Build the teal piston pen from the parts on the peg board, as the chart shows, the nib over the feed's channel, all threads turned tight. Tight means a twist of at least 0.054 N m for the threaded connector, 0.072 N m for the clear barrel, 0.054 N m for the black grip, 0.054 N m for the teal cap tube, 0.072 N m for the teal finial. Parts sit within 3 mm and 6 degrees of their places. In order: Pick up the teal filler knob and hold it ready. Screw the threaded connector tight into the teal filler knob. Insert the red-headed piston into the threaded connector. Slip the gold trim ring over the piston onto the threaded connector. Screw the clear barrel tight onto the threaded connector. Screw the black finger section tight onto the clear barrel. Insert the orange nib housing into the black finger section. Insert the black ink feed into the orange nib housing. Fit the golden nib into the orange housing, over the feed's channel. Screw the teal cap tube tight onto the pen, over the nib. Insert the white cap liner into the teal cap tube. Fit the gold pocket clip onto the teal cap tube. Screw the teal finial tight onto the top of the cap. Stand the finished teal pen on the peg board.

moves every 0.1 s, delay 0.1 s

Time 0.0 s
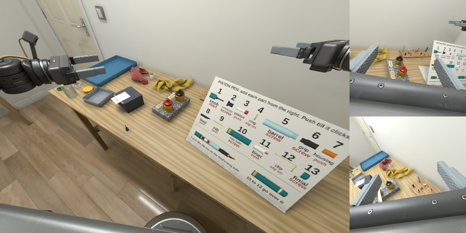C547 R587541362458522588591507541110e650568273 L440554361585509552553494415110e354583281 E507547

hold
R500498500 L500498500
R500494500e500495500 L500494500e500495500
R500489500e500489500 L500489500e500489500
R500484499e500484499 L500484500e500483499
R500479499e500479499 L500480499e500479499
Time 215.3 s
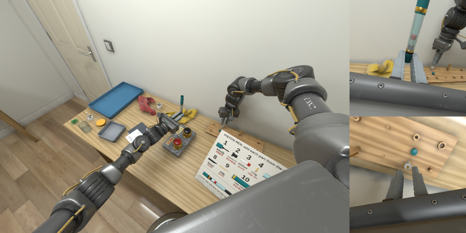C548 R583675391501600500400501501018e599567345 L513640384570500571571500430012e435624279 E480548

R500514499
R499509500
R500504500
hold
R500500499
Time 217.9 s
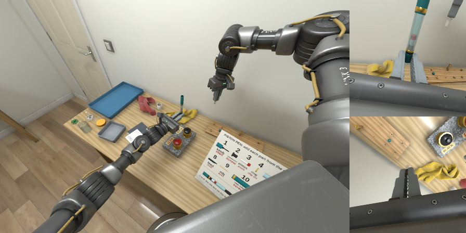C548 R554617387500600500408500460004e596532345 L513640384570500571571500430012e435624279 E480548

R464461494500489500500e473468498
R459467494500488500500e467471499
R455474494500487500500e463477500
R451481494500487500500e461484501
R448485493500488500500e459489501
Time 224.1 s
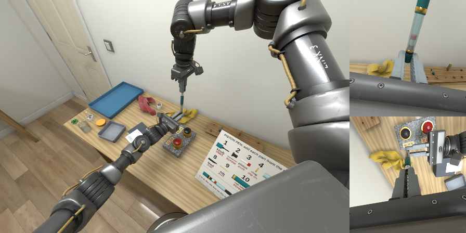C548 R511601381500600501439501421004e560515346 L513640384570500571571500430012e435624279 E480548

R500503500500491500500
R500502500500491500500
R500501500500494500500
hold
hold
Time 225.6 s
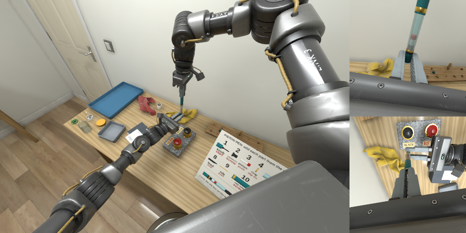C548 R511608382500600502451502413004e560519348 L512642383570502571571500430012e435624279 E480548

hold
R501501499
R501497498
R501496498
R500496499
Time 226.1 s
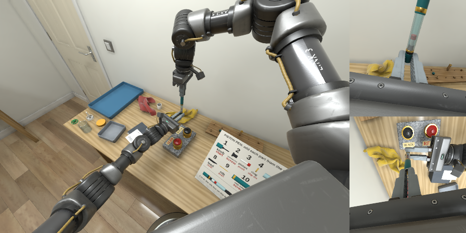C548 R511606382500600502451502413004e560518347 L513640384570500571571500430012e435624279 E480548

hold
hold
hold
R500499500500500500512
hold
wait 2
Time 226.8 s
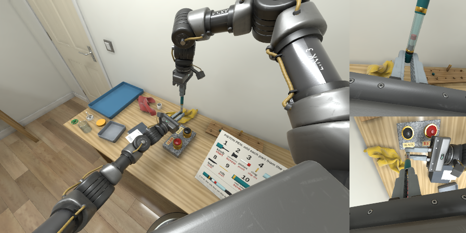C548 R511606382500600502451501413004e560517347 L513640384570500571571501430012e435624279 E480548

hold
hold
hold
hold
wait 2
R508493500500503500512
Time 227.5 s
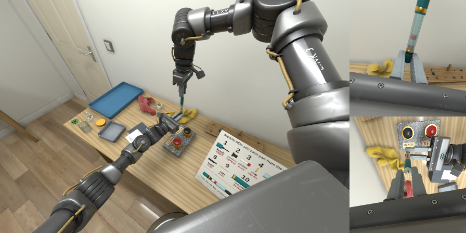C548 R511606382500600501451501413016e560517347 L513640384570500571571500430012e435624279 E480548

R518488500500506500500
R534494501500511500500
R548505501499515500500e541504498
R554511502499518501500e545506496
R552513503500518500500
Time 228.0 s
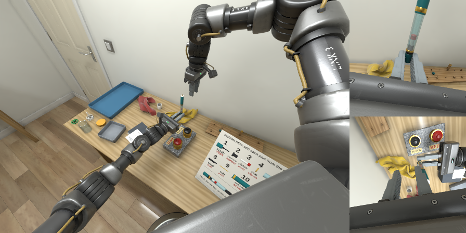C548 R530605382500600501433501426028e577517346 L513640384570500571571500430012e435624279 E480548

R549515502500517500500
R547518501500516500500
R544524500500514500500
R543529499500513500500
R540531498500514500500e528518494
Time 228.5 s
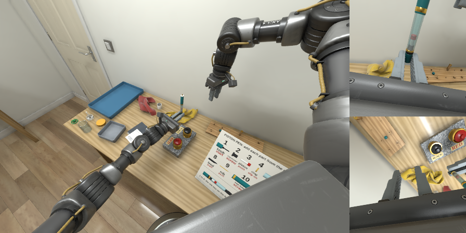C548 R555616383500600501415500447028e597526343 L513640384570500571571500430012e435624279 E480548

R537530496500517500500e525519494
R535531495500518500500e526527494
R538534495500518500500e528531492
R540535495500518500500e526528490
R541536494500518500500e526530488
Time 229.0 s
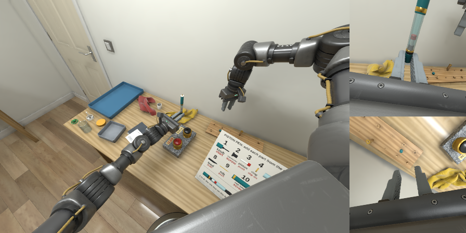C548 R576634381500600500403500477028e612540338 L513640384570500571571500430012e435624279 E480548

R540536495500518500500
R541536494500517500500
R541536494500517500500
R539536495500517500500e516526488
R537537495500518500500e512524489
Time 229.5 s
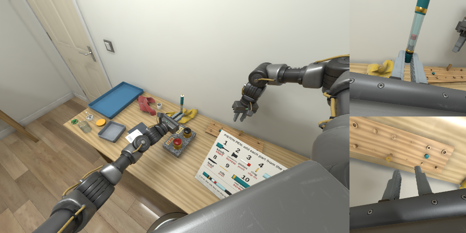C548 R597654378500600499401500510028e622553332 L513640384570500571571500430012e435624279 E480548

R533536495501518500500
R522532497501514500500
R512528497500510499500
R503515500500505500500
R500505500
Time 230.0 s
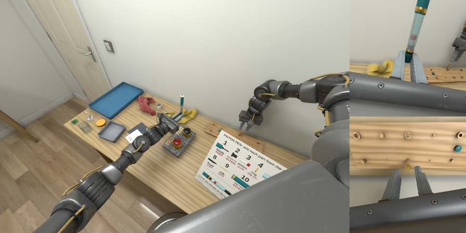C548 R608670376500600499405500532028e623563330 L513641384570500571571500430012e435624279 E480548

hold
hold
R499505500
R499511500
R499512500
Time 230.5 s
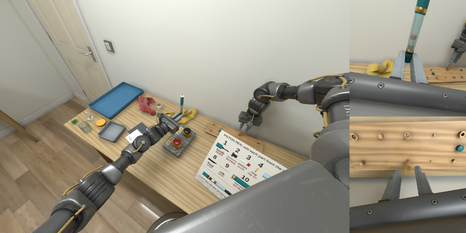C548 R608672376500600500405500532028e623563331 L513641384570500571571501430012e435624279 E480548

R499509500
hold
R500501499
hold
R500500500500500499472
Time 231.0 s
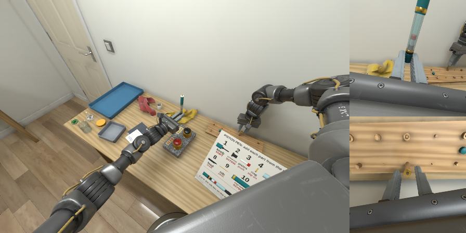C548 R608675376500600500405500532028e622566331 L513641384570500571571500430012e435624279 E480548

hold
R500499500500500500500
hold
hold
hold
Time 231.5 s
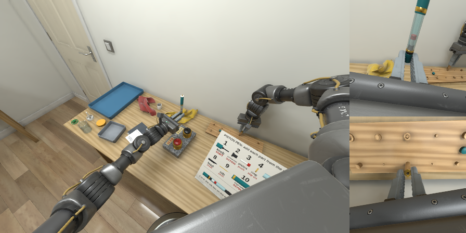C548 R608675376500600500405500532014e622565331 L513641384570500571571500430012e435624279 E480548

hold
hold
R500486500
R499471500
R496457500
R492450500500498500500e510475493
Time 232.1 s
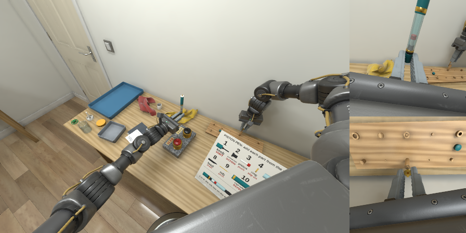C548 R607664376500600500405500532014e625560329 L513641384570500571571500430012e435624279 E480548

R480450502500492500500e503475499
R468455504499487500500e494478507
R461459506499484499500
R459461506499484499500
R459461505500484500500
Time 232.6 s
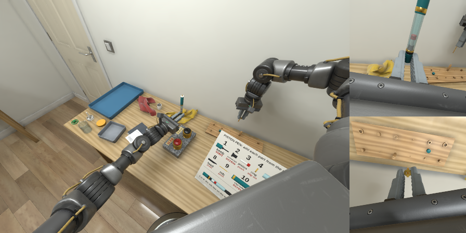C548 R591641379500600500401500510014e622549332 L513641384570500571571500430012e436624279 E480548

R460461504500484500500e478475514
R460461504499484500500e475470514
R460460505499484500500e473470513
R459461506500484501500e471467511
R459461505500483500500e469467510
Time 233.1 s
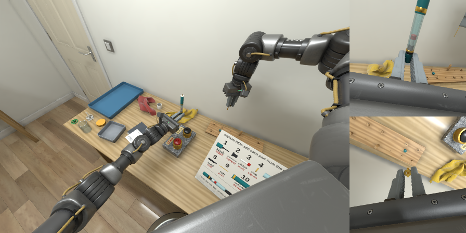C548 R572621381500600500401500483014e612537337 L513640384570500571571500430012e435624279 E480548

R460462504500483500500e467467508
R461464503500484500500e467468505
R460465501500485500500e467471504
R457466500500486500500e463471503
R453472499499487500500e459473502
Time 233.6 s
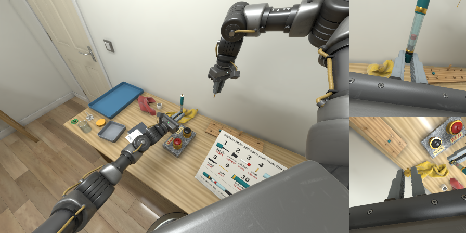C548 R548600383500600500412500453014e591516341 L513640384570500571571500430012e435624279 E480548

R450477498500486500500e457478502
R447482498500484500500e457485502
R446485498500483501500e455489502
R448488498500484501500
R453492498500486500500
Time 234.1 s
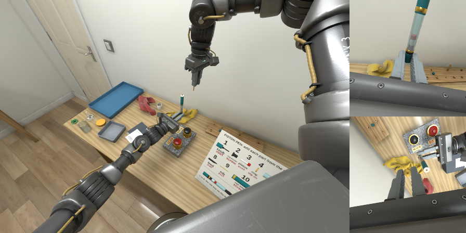C548 R520590382500600500429500430014e567508342 L513640384570500571571500430012e435624279 E480548

R467503499500488500500
R483512500500491500500
R496511500500495501500
R501505500
hold
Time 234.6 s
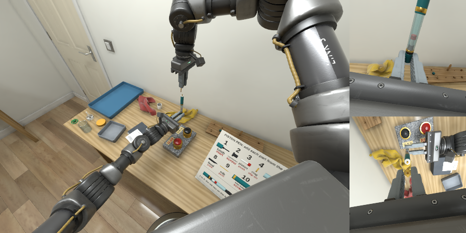C548 R511593381500600500439500420014e559510343 L513640383570500571571500430012e435624279 E480548

hold
hold
hold
R500500500
R500500500
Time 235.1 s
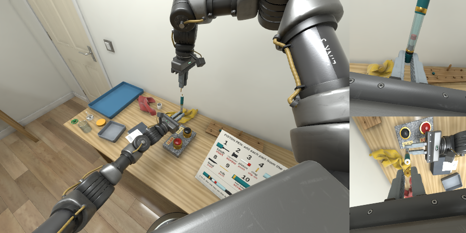C548 R511593382500600500439500421014e559510343 L513640384570500571571500430012e435624279 E480548

hold
hold
hold
R500501500501498499500
R500504500502497498500
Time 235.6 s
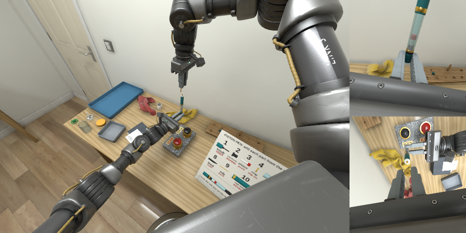C548 R511593382500600500440500420014e559510343 L513640384570500571571500430012e435624279 E480548

R500509500501496499500
R500513500500496500500
R501515500500496500500
R501515499500496500500
R501514499500497500500
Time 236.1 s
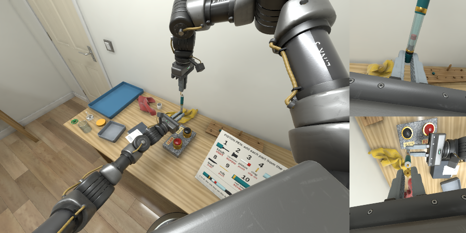C548 R511600381501600501446502416014e558513345 L513640384570500571571500430012e435624279 E480548

R500512499500497500500
R500509499500496500500
R500505500500496500500e499499500
R500502500
hold
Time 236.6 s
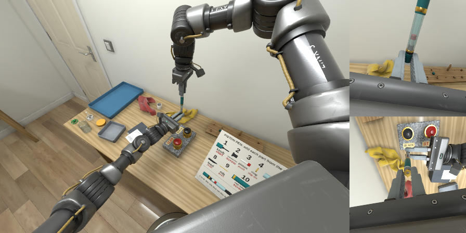C548 R511604381501600501451502413014e558515346 L513640384570500571571500430012e435624279 E480548

hold
R500500500
hold
hold
hold
R501500500
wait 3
R500501499
R499502499
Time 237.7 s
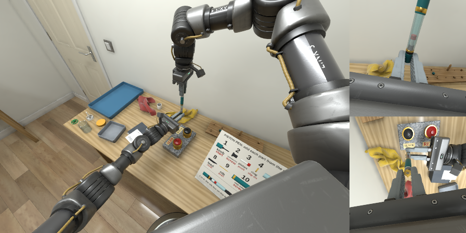C548 R511604382501600501451502413014e558515346 L513640384570500571571500430012e435624279 E480548

R499503499
R500502500
R500502500
R500503500
R500503499
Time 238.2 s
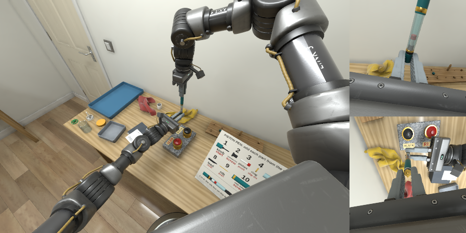C548 R511606381501600501451502413014e558516346 L513640384570500571571501430012e435624279 E480548

R500503499
hold
hold
hold
R500500500500500500510
R500500500500500500509
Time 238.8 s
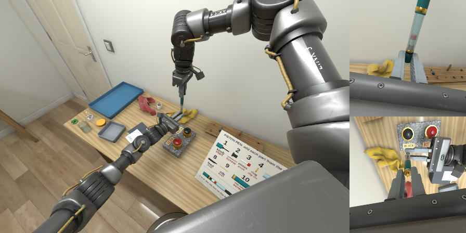C548 R511607381501600501451502413014e558516347 L513640384570500571571501430012e435624279 E480548

hold
hold
hold
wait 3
R506490500500499500503
R514483501500497500500
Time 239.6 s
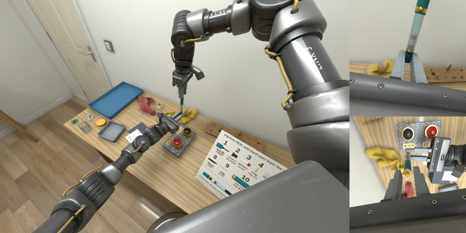C548 R512605381501600501452502413023e559516346 L513640384570500571571500430012e435624279 E480548

R531490502500493501500
R545503502500489501500e542505499
R553512503500487500500
R553516504500486500500
R549521504500487500500e540515498
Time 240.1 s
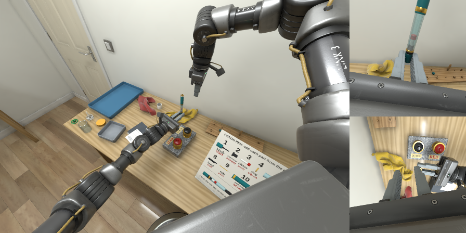C548 R531606383500600501467501406026e574515345 L513640384570500571571501430012e435624279 E480548

R544526503500487499500e536523500
R539534502500488499500e530530502
R535541502500488500500e526533502
R531545502500488500500e523534501
R529545501500488500500e521536500
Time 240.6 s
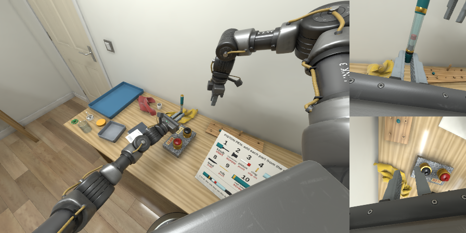C548 R555626384500600501492501400026e596532345 L513640384570500571571500430012e435624279 E480548

R527545500500487500500e519537499
R527546501500487500500e516533498
R527546501500487500500
R527546501500487500500e511531497
R526546501500487500500e509533497
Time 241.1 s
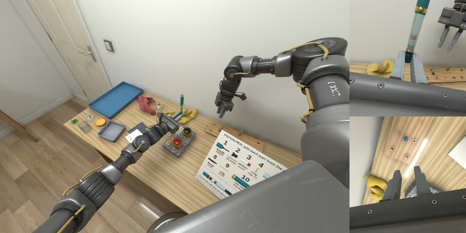C548 R570651385500600500517500401026e603550344 L513640384570500571571500430012e435624279 E480548

R524547501500488500500e503529499
R518546500500488500500
R511544500500489500500
R504535500501491500500
R501528500501493500500e495524500
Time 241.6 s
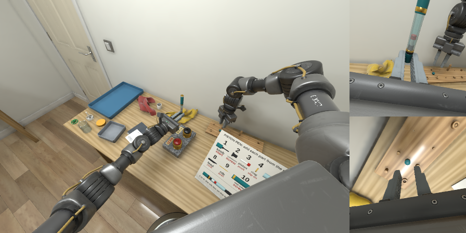C548 R578673385500600499535499406026e602562344 L513640384570500571571500430012e435624279 E480548

R500515500
hold
hold
hold
hold
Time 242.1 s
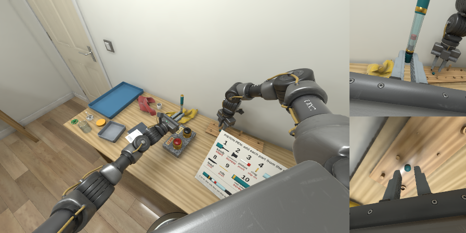C548 R578678385500600500539500408026e601568344 L513640384570500571571500430012e435624279 E480548

R499500500
R499500500
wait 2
R499508500
R499516500
R499516499
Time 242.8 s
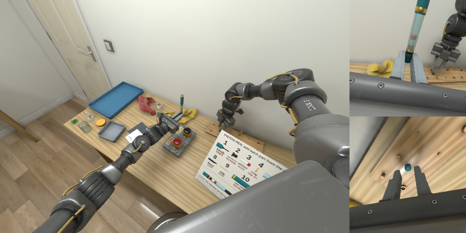C548 R578679385500600500539500408026e600569344 L513640384570500571571500430012e435624279 E480548

R500511499
R500506500
hold
hold
hold
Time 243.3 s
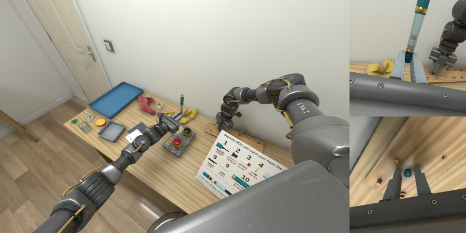C548 R578685385500600500539500408026e598573345 L513640384570500571571500430012e435624279 E480548

hold
hold
hold
R500499500
hold
hold
hold
R500500499500500500474
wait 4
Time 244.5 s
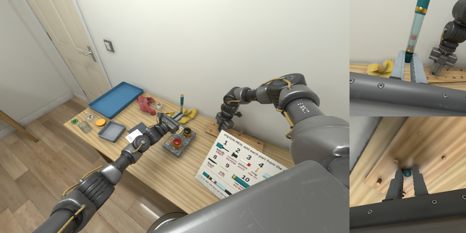C548 R578685385500600500539500408014e598573344 L513640384570500571571500430012e435624279 E480548

hold
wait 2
R500486500
R500470500
R499456500
R496450499499499500500
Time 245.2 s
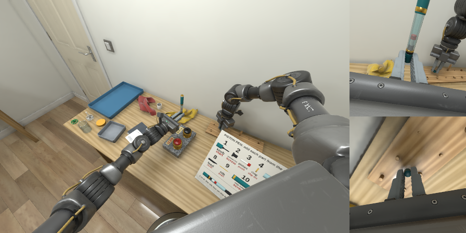C548 R578677385500600500539500408014e603566343 L513640383570500571571500430012e435624279 E480548

R491452499499492500500e506469501
R485457499499484500500e500471503
R481461499500481500500e496474503
R479462500500481500500 Le501499500
R479462499500480500500e491477503
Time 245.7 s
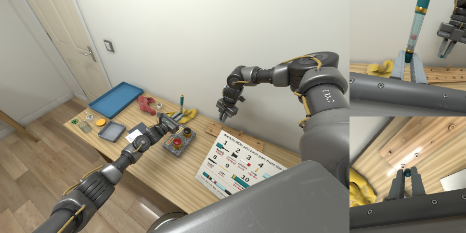C548 R571655385500600500559500419014e604553344 L513642384570500571571500430012e436624279 E480548

R480463497499480500500e490476503
R478461499500481500500e491474502
R479464499500480500500e489475502
R481467499500480500500e488478502
R481467499500481500500
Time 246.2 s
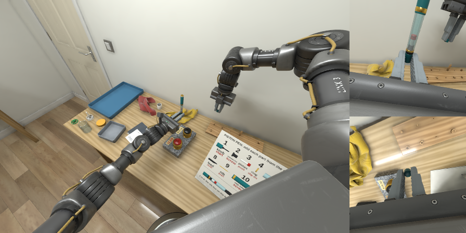C548 R560633384500600500584500446014e599538345 L513640384570500571571500430012e435624279 E480548

R479465498499482500500
R476462498499482500500
R474461499500482500500
R473463498500482500500
R470467498500481500500e475474500
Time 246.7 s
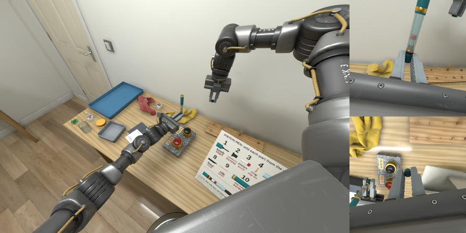C548 R549616384500600500596500474014e593529345 L513640384570500571571500430012e435624279 E480548

R468473498500481500500e470472499
R465479498500481500500e469477499
R464484497500481500500e469485501
R461488497500481500500e467489502
R459490498500481500500
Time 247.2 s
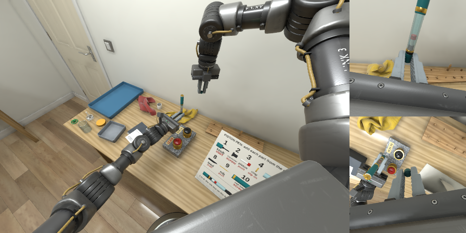C548 R532602383500600500600500509014e578516345 L513640384570500571571500430012e435624279 E480548

R459491498500480500500
R461494498500481501500
R472504499500483501500
R485513499500483500500
R496511500500472500500
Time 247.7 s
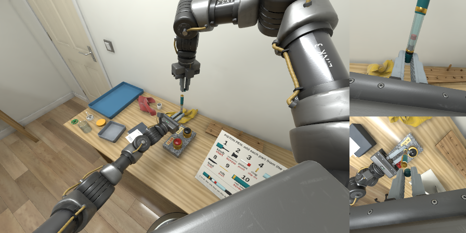C548 R512599382500600500590500543014e561514346 L513640384570500571571500430012e436624279 E480548

R500504500500459501500
R501500500500452501500
R500499499500451500500e499497498
R499499499500451500500e500502501
R499500500500451500500
